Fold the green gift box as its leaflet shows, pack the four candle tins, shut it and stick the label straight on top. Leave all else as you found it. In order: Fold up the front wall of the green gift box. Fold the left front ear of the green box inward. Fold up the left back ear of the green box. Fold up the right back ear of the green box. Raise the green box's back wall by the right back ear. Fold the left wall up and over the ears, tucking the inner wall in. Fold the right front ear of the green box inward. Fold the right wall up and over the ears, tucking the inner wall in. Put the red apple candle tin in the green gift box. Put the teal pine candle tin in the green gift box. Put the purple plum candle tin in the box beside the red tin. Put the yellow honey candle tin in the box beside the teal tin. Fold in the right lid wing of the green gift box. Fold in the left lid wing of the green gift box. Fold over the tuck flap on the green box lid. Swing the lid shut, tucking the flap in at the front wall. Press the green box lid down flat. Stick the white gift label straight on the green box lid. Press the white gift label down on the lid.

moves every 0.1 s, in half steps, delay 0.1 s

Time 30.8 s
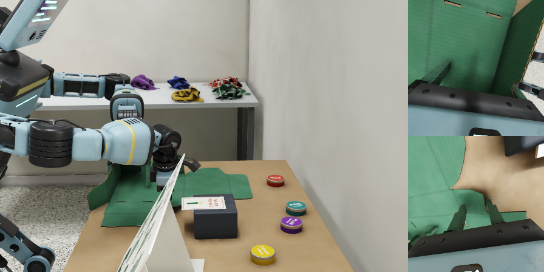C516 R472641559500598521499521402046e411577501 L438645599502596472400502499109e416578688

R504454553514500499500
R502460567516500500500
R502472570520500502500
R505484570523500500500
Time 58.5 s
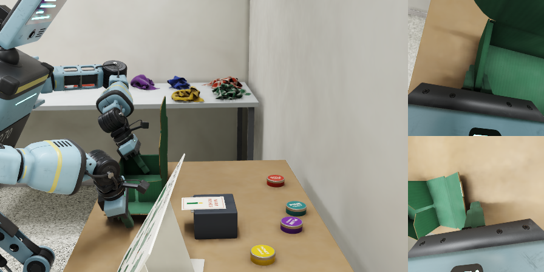C516 R448644533521589541509540409000e378573464 L449643629552586501502500400009e412568700

R501486578520496502500e526506517
R498474578511496507500e535492521
R498462571502496509500e535484521
R505436552497500505500e532470521
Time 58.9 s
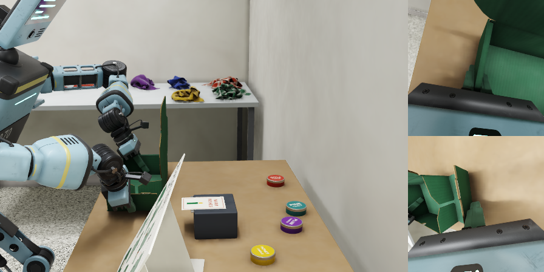C516 R448638547519584551511550414000e382573467 L449643629552586501502500400009e411568700

R504434550492502503512
R514450553486502501500
R524466553479504496528
R525480547477506490500
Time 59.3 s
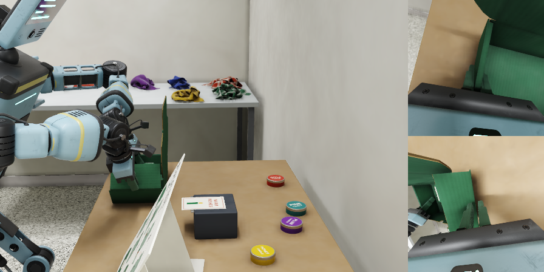C516 R449625558518588544509544410018e390567473 L449643629552586502503500400009e412568699

R518490539473508486530
R513498536472510481500
R511502537474510477527e541470554
R507508538474510477500
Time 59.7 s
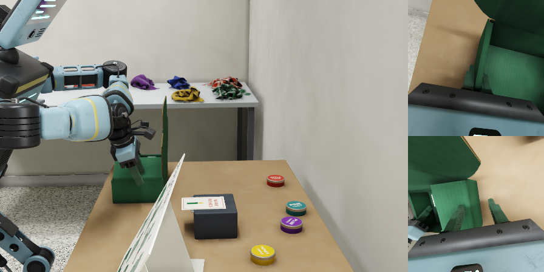C516 R452623566531592525507524403062e400561483 L449643629552586502503500400009e412568699

R504512537474510477507 L503520498
R501518527476510476500
R500524516480510478491
R498530507486508486500
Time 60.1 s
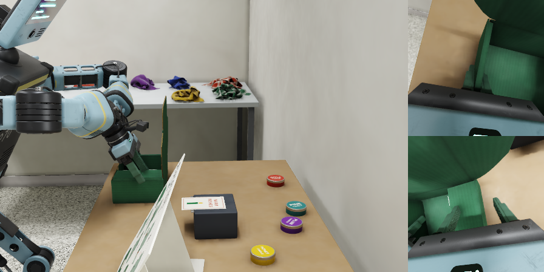C516 R453625573548587506503505400076e408557496 L449643629552586502503500400009e412568699

R500534500492504493478
R500536497498502497500
R500536497500500500487e504512505
R502532496e501510502
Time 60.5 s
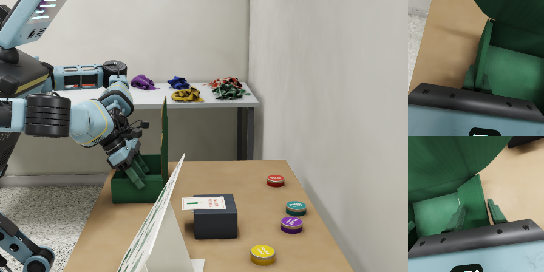C516 R452632574554584500500501400046e411561501 L449643629552586502503500400009e412568699

R502528493498500501490
R501524492498502501489
R501522492498502501487
R503518488493504501500
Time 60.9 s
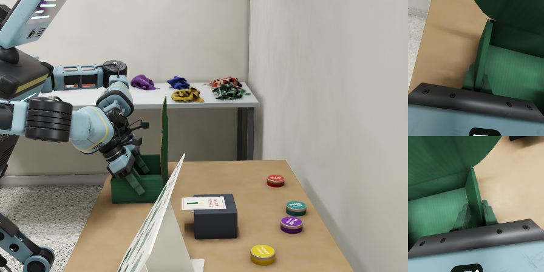C516 R452637573553585500500500400026e411563501 L449643629552585501502500400009e412568699

R503520488487508500490
R503520488484510502490
R504520489484510502491
R503522490483510501492
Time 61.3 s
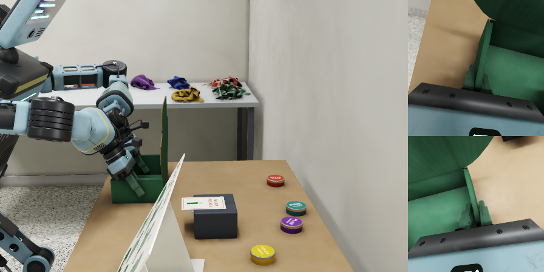C516 R452638570553585492496493400016e412564503 L449643629552585502502500400009e412568699

R503524490483512501492
R502526493486510501492
R503528495490508500505
R503540495
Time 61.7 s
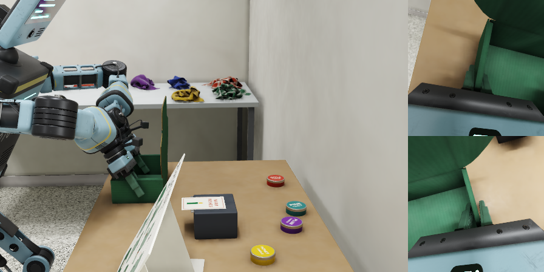C516 R452638569552584486493487401017e413564506 L449643629552585501502500400009e412568699

R503552495492508499508e511520527
R502554496e510520525
R502542499496504501509e506522518
R503542498494504499510
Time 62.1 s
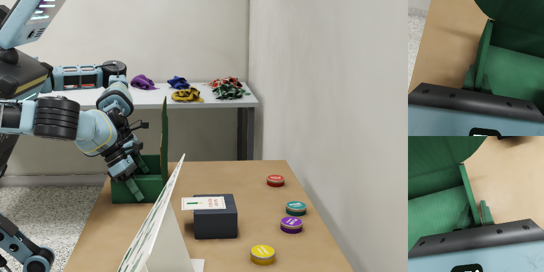C516 R452642569551584483491486401023e414564508 L449643629552585501502500400009e412568699

R506536501
hold
hold
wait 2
R507532499498502494494
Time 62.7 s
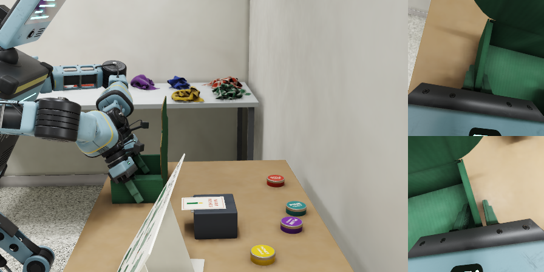C516 R452643569550585482491485402031e414565508 L449643629552585501502500400009e412568699

hold
hold
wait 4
R507534499
R507532499 L506518501500500497515
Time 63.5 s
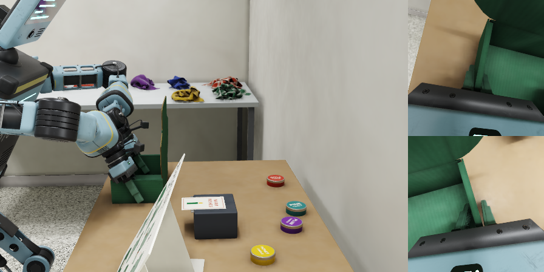C516 R451643569549585483491485401025e414565508 L449643629552585501502500400009e412568699

R506514501508496494500 L515508506506498498500
R507490502518490494500 L523494510510498497509
R503464500517490492500 L519470508506500495500
R496440501512492493500e483468465 L500442500498504497500
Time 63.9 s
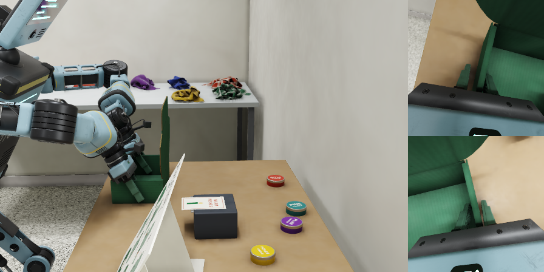C516 R452641569550586492496493400025e413565504 L452642630551586506503505400027e412567698

R485420504510494503500e482448474 L486420498494504505500e486452521
R482410504507496512515 L480414498493504513514e483446524
R476410501504498525500e488470489 L475412497494504525500e482442516
R469420499502500532500e485454491 L467420501498502532500e489468509
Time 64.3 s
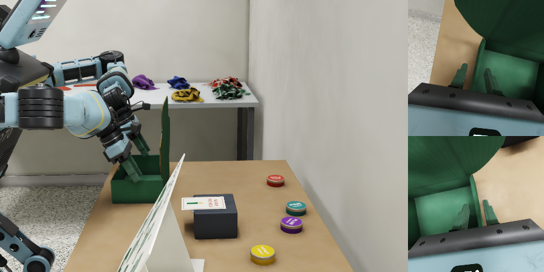C516 R449623570546589500500500400038e409555497 L449625630546589500500500400041e409558702

R479448499502500522500 L479446499499500521500e491466505
R491482502 L491484502e496480501
L500500500501500502500
hold
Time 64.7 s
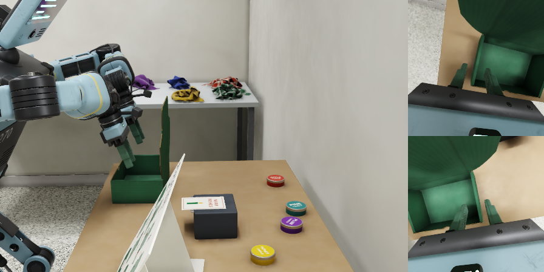C516 R445614570534594500500501400040e406549496 L445615630534594499500500400040e407551704

R501502492498500501507 L499500506
R507510454499500508500 L487496538499500506500
R511518414500502513511 L474492574500500513500
R513522398500502516500e455518431 L467490587501500514500
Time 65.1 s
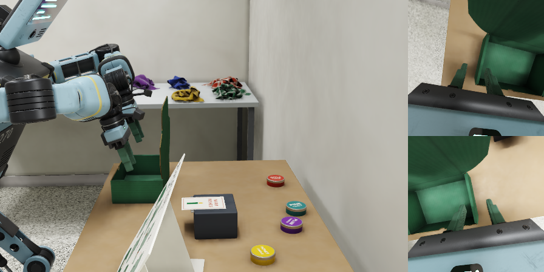C516 R446615563530595500499500400053e405550493 L443614635531595500500500400040e406551707

R515522396501502517506e454512439 L467490590501500514500
R528518401501502514500 L467490590500500516500
R545516408499500511504 L468490589500502516500e435506559
R569508430500498503500 L468488589501502514500e434504552
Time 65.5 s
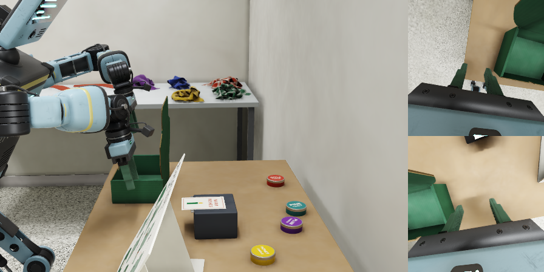C516 R451619541520598500498501400064e396554480 L436612655521598499499499400040e392552723

R592500452499498493500 L468490589502500516500e433508551
R604494474498498488500 L467488590501500517500
R610490487499498486504 L470488585500500516500
R612488493499496483500 L483494552
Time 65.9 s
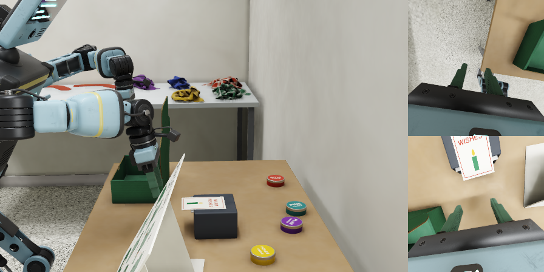C516 R471619532524597501500501400068e397556481 L429609675509600500499500400040e377554734

R613488494501496482503e541506552
R612490500501496482500e542506559
R610490513499496483506e543510570
R596490541498496484500
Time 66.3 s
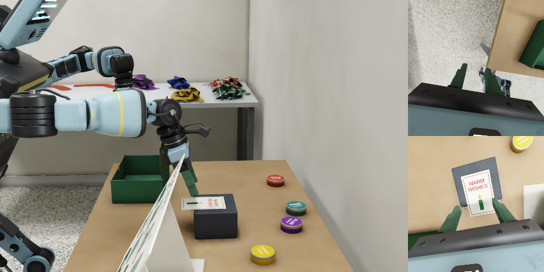C516 R495617531535594502503501400077e406558492 L428609679507600500499500400040e372556737

R580490569499496486507
R558496592500498490500 L498502501
R537498598499498493500
R518500568
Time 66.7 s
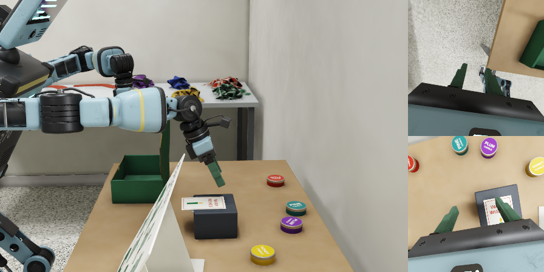C516 R510615546542591502505500400085e415561511 L428609679507600500499500400040e372556737

hold
R501500502
R500500500502500499500
hold
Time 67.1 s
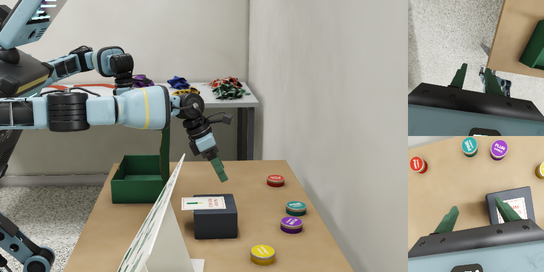C516 R512615551544590502506500400085e417562518 L428609679507600500499500400040e372556737

hold
hold
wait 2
R497500500
hold
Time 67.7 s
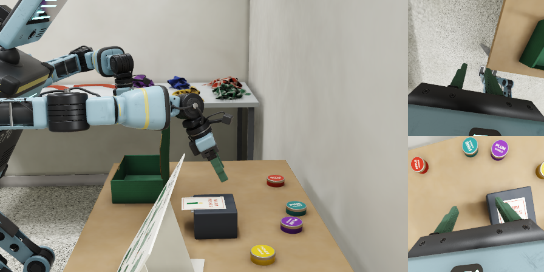C516 R512615551544590503506500400085e417562518 L428609679507600500499500400040e372556737

hold
hold
B501500501
B507497509
B519490524
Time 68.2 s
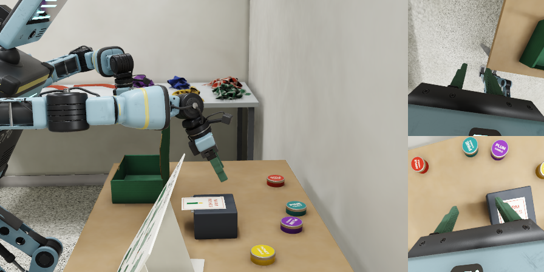C516 R512615552544590503506500400085e417562517 L428609679507600500499500400040e372556737

R504504499 B533484540
B544479552
B550476560
B552476563
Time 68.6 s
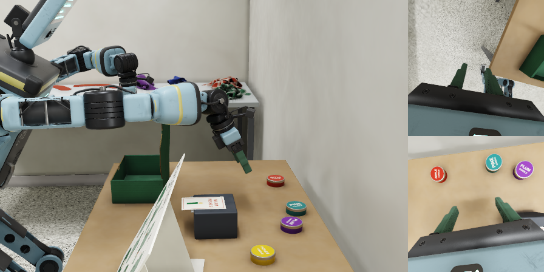C516 R532615570543590509519500402085e438562523 L432609685507600501512500401040e370556736

B550478561
B543480553
B532484540
B519491524
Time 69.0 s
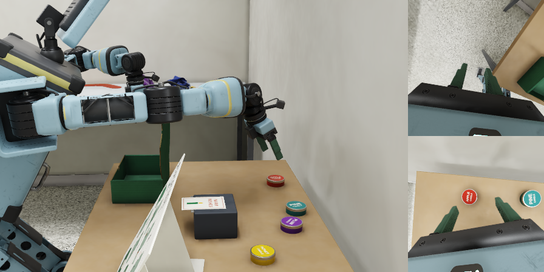C516 R555616598541590516536500407085e472562536 L437609695507600502529500404040e366556734

B507497509
hold
hold
hold
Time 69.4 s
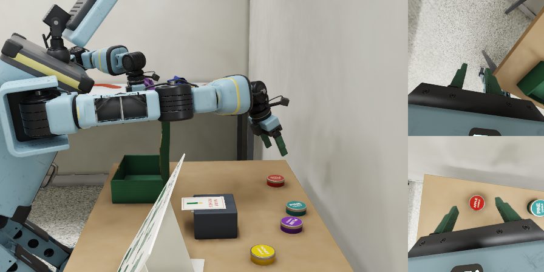C516 R557615604540590517538500408085e480562541 L436609697507600502532500405040e365556733

hold
hold
hold
R500528503
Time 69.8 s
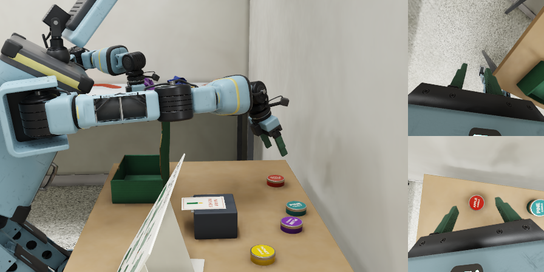C516 R557615603540590517538500408085e479562540 L436609697507600502532500405040e365556733

R501556507
R502570506
R501562502
R498538501
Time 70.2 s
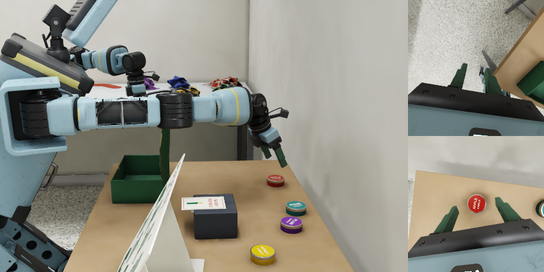C516 R558627604540590517538500408085e479567542 L436609697507600502532500405040e365556733

R498512501
hold
hold
R504526502500500500497
R505552503500498500496
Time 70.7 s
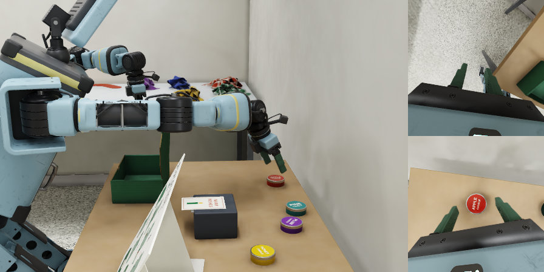C516 R558630604541590517538500408085e479570543 L436609697507600502532500405040e365556733

R505564506
R507556505
R505536503
hold
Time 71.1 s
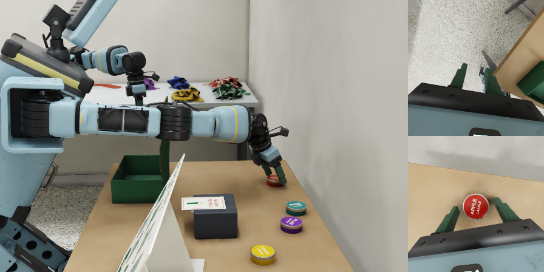C516 R559642605540590517539500408081e478578548 L436609697507600502532500405040e365556733

hold
R499498498499500498460
R500500500499500498460
R500500500500500500460
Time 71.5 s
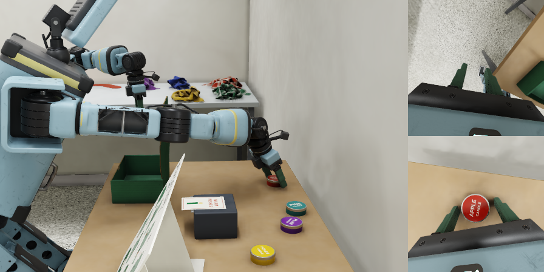C516 R559643605541590517539500408072e477579549 L436609697507600502532500405040e365556733

R500500500501500502460
R500500500500500500490
R500500500498500501490
R500500500500500500490
